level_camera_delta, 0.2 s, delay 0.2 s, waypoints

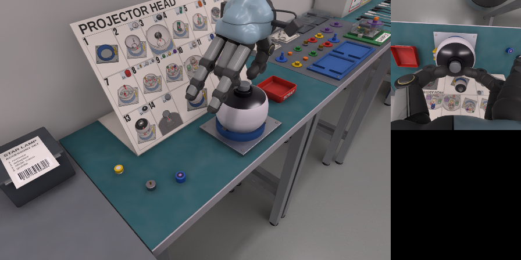R 92 304 504, 0 100 0, -73 0 -69, 32, tips 0 -29 158, 30 125 157, 0 26 160, -30 125 157. Camera 439, -3 66 75, 100 4 0

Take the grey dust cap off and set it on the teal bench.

R500506500500499500490t500505500i500500500m500495500r500500500
